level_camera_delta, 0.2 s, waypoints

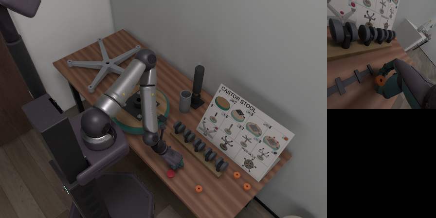R 63 1284 697, 0 100 0, 95 0 -30, 24, tips 15 25 124, 24 64 126, 6 65 125, -10 40 61, -21 40 55. Base. Camera 1307, 1 77 64, 100 -1 0

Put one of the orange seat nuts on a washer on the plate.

R500483500500500500485t502517496i498490497m500493497r500500498l500500499 B500500500
